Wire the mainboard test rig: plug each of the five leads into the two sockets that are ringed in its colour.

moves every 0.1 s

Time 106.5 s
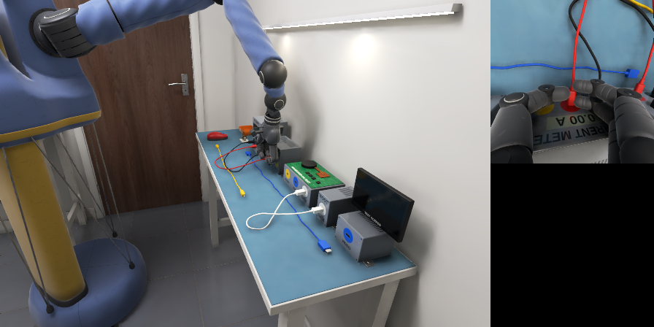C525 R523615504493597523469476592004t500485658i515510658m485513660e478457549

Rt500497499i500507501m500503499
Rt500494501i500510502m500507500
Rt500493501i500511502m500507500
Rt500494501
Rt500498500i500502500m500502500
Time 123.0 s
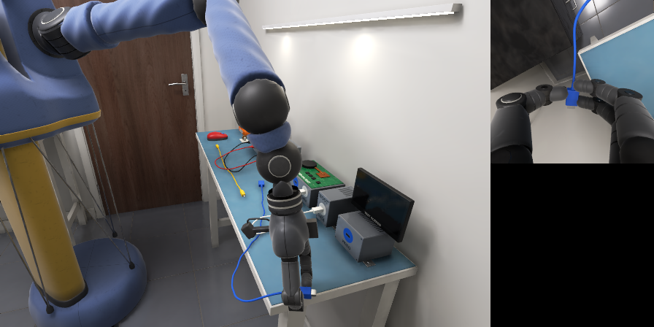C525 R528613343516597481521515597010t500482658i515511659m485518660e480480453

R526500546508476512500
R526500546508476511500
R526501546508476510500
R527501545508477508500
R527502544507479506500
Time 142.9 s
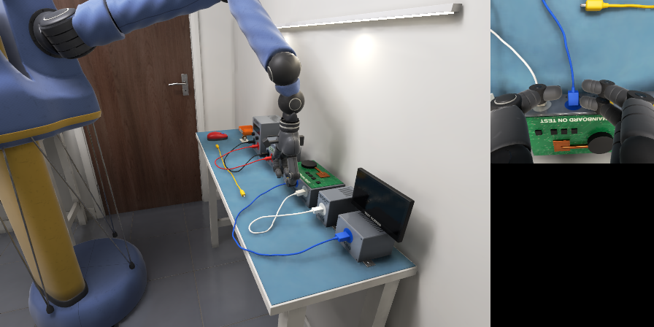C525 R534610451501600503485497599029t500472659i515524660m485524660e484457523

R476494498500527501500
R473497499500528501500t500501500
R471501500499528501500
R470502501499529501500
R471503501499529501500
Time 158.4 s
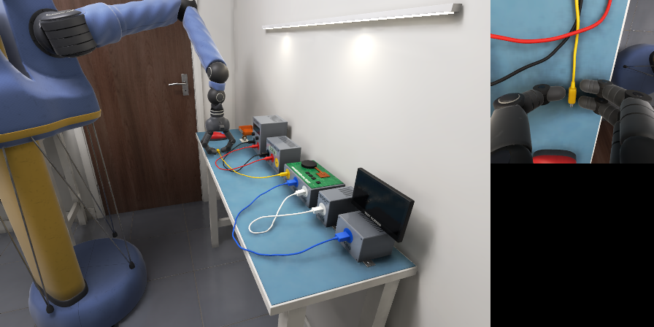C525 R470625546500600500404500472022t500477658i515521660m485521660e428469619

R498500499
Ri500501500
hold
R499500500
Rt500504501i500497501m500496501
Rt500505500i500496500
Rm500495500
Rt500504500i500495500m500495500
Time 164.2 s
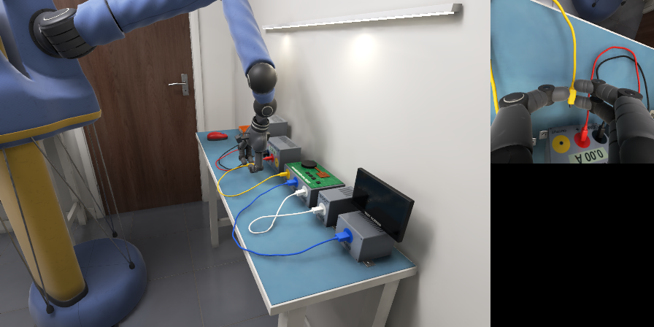C525 R507615487483595526464470588005t500485658i515511659m485514660e481455534

R528501510500509489500
R529500510500504492500
R527500508
R521499506
R512498503
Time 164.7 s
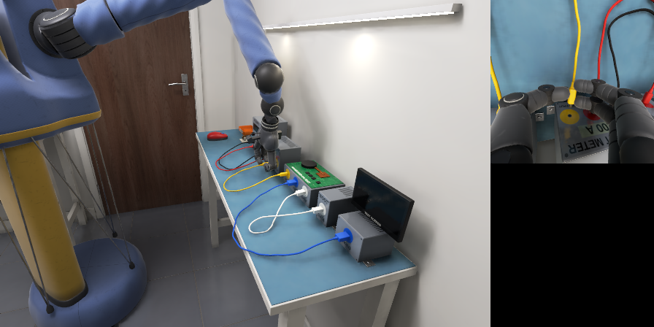C525 R521616491495596526469473591005t500485658i515511659m485514660e481454533

hold
hold
hold
hold
hold
hold
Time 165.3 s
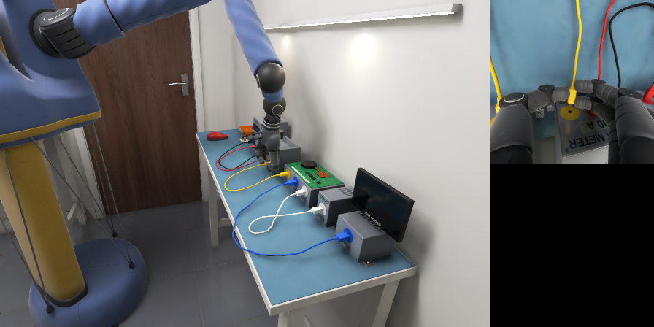C525 R522616491496596526469474591005t500485658i515511659m485514660e481454533

hold
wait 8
R499499500
R501499501499500500500
R503498501
R503497502499500499500
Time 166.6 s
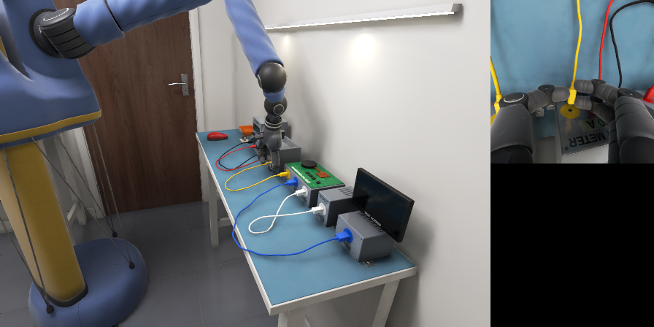C525 R524616492496597525469475591005t500485658i515511659m485514660e481454534

R502498501499500499500
R502498501
R503498501
R503499500
R502499500
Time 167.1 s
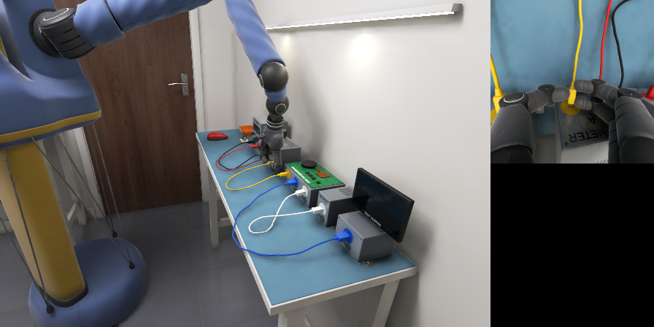C525 R526616492496597525468475592005t500485658i515511659m485514660e481454534

R503498501
R504498502
R504498502
R505498501
R506498502
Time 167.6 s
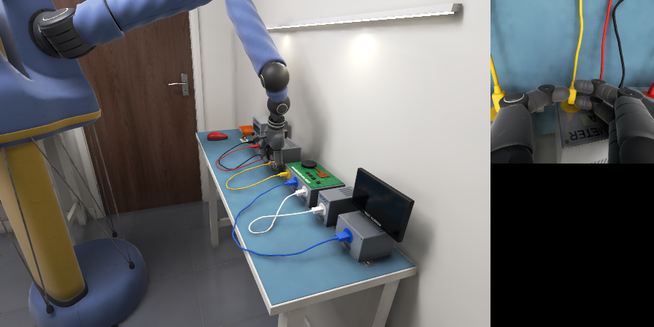C525 R527616493496597525469475592005t500485658i515511659m485514660e481455534

R507498502
R506498502
R506498502
R506498502
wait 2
R503498501
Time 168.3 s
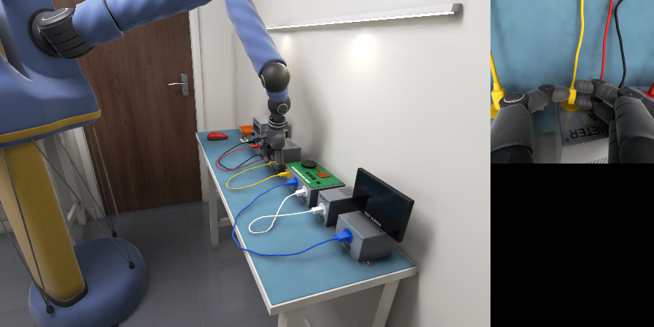C525 R527616493497597525467475591005t500485658i515511659m485514660e481455534

R500498500
R497498500
R496498499
R496498499
hold
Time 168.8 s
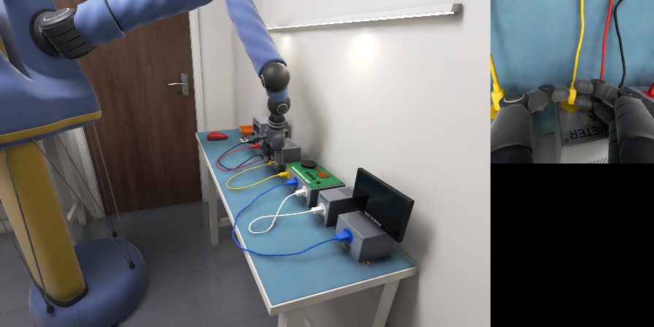C525 R527616493497597525468475591005t500485658i515511659m485514660e481455534

hold
Rt500519487i500485491m500482490
Rt500510494i500494496m500491495
Rt500498499i500505500m500502499
Rt500494501i500509501m500507500
R497498499t500493501i500509501m500507500
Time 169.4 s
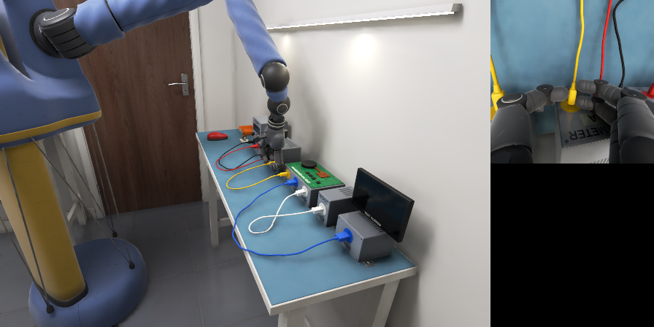C525 R527616493496597525468475592013t500481658i515517659m485517659e481455534

Rt500494501m500506501
Rt500498500i500502500m500502500
hold
Ri500499500m500499500
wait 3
R498497499499500502500
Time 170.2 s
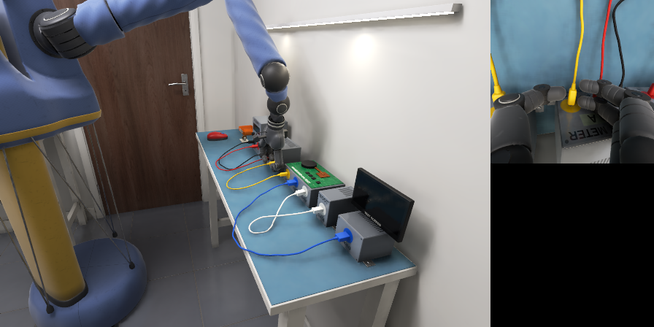C525 R526616493496597525468475592020t500478658i515520660m485520660e481454534

R497497499498499504500
R497497499
hold
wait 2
Rt500505500i500495500m500495500
hold
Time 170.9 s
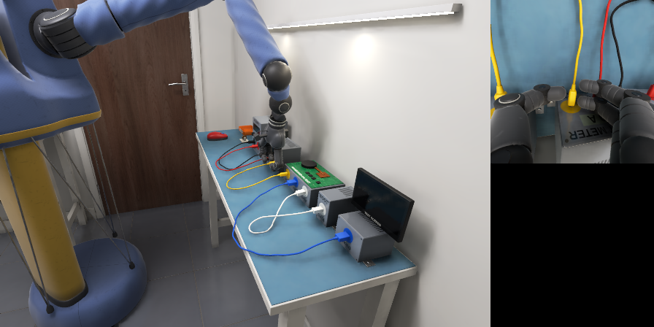C525 R526615492493597523468476592018t500479658i515519660m485519660e481455535

Ri500495500m500495500
Rt500503500i500495500m500495500
Rt500503500i500495500m500501500
Rt500498500i500495500m500501500
Rt500498500i500495500
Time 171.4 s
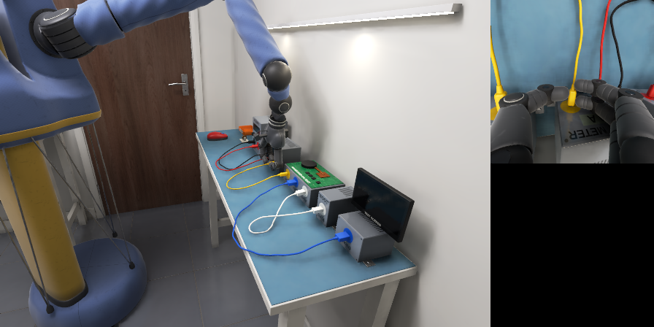C525 R526615492493597523468476592009t500483659i515512660m485516660e481455535

Rt500504498i500497498m500496498
Rt500509495i500495496m500492496
Rt500508497i500496497m500494498
Rt500507497m500494498
Rt500507497i500495498
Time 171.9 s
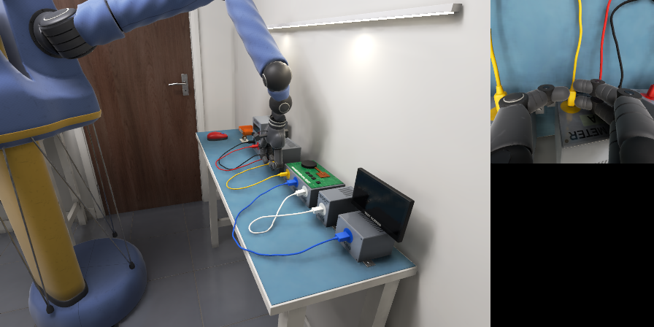C525 R526615492493597523468476592006t500485658i515510659m485515660e481455535

Rm500493497
Rt500508496i500494497
hold
R500498500t500509495i500493496m500492496
R501498501
R503498501
R505499502t500510495i500492496m500491496
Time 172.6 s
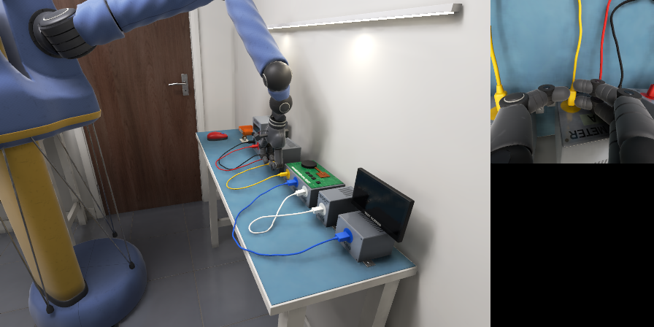C525 R526615492492597523469476592005t500485658i515510660m485515660e481455535

R506499502
R506498502t500511494i500491495m500490495
R507498502
R506499502500500500500t500512493i500490495m500489495
hold
Rt500513492i500489494m500488494
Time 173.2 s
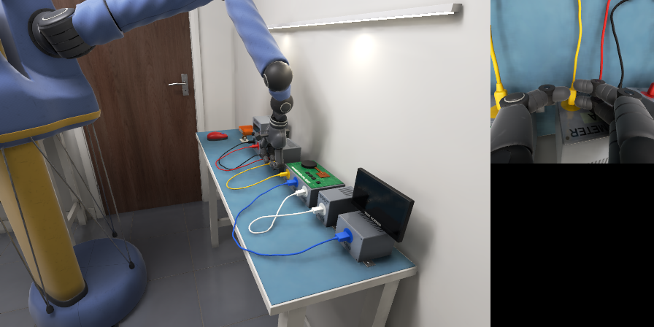C525 R527615492492597523469476592005t500485658i515511660m485515660e481455535

hold
R504499502
R501499501t500514491i500488493m500487493
R499499500
R497499500
R496498500t500515491i500487493m500486493
hold
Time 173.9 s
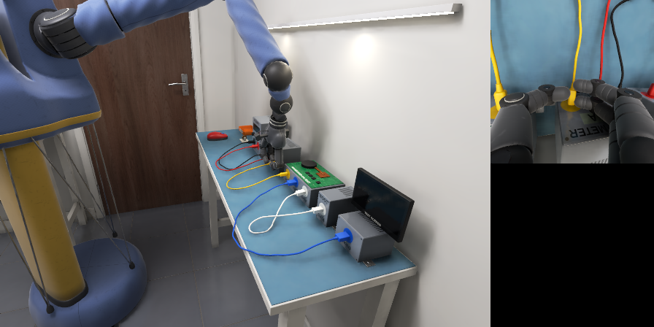C525 R526615492493597523469476592005t500485658i515511660m485514660e481455535

Rt500516489i500486492m500485492
hold
Rt500517489i500485492
R498498500
Rt500518488i500485491m500484491
R498498499
Rt500519487i500484490m500483491
Rt500518488i500485491m500484491
R497498499t500510493i500493495m500491495
R496499499t500499499i500504499m500501499
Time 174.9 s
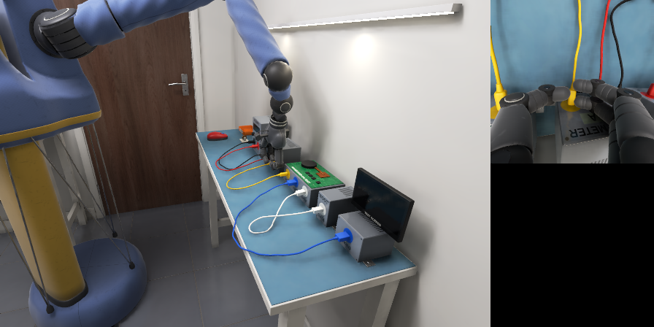C525 R526615492492597523469476592005t500485658i515510660m485514660e481455535

Rt500493500i500509500m500506500
Rt500493501i500510501m500506500
Rt500493501m500506500
R499498500t500498500i500503500m500502500
hold
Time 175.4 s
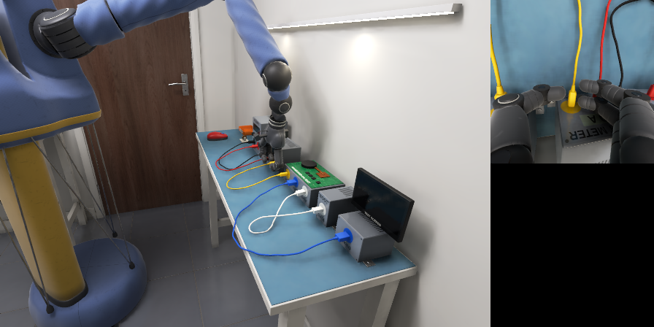C525 R526615492492597523469476592021t500478658i515520660m485521660e481455535

Rt500501500m500499500
hold
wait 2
R497492498t500493500i500507500m500507500
R495485495500500499500t500485502i500515502m500515502
R489480493498501495500t500482507i500519509m500519509
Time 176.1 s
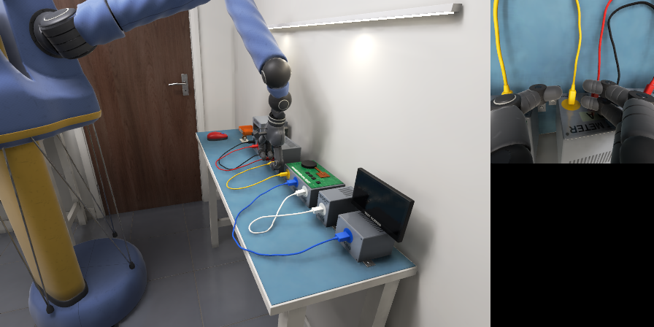C525 R525612491494597523469476592038t500469660i515529661m485529661e480453535

R482476492496502491500t500487508
R472470492494502487500t500494505i500508506
R464465490492502483500t500498502
R459463490491503482500
R457464490491503483500
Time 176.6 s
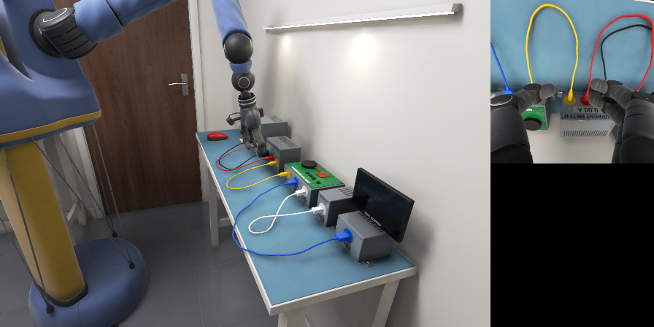C525 R511598487518598511469495595059t500459667i515540669m485540669e469439553

R457465490491503483500
R457466491491503483500
R460469492492503483500t500499500
R464473493492503484500t500499501
R473480495493502487500
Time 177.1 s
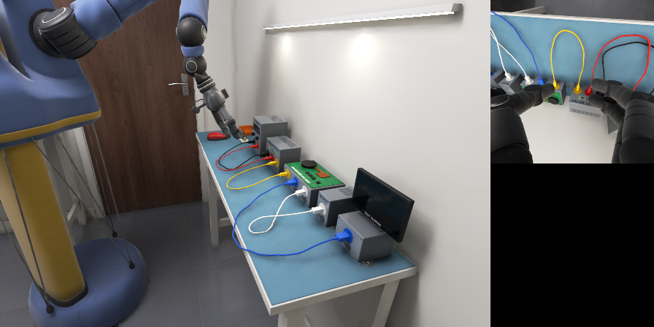C525 R489580482549587494477520595060t500458667i515540669m485540669e457430567

R483487497495501490500
R491494498497501494500
hold
hold
hold
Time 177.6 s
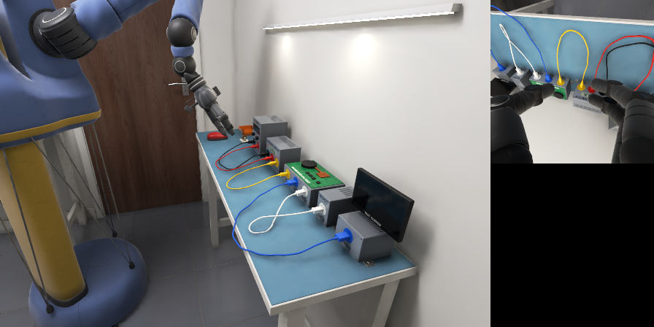C525 R487577481555583490479526594060t500458668i515540669m485540669e455430569

hold
hold
hold
hold
hold
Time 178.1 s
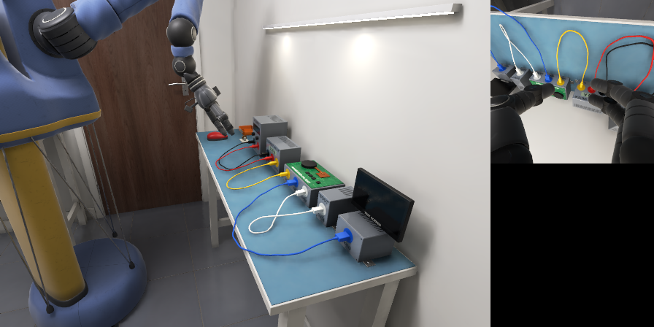C525 R487577481555583490479525594060t500458668i515540669m485540669e455430569

hold
hold
hold
hold
hold
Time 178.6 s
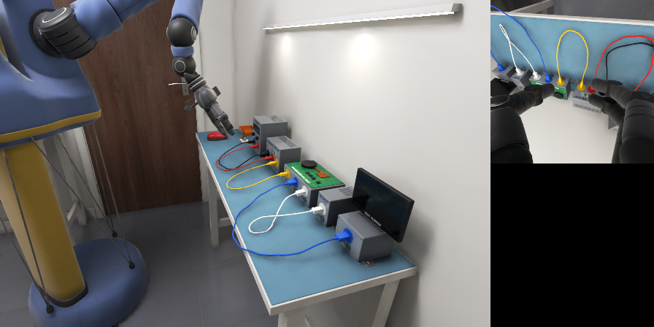C525 R487577481555583490479525594060t500458668i515540669m485540669e455430569

done
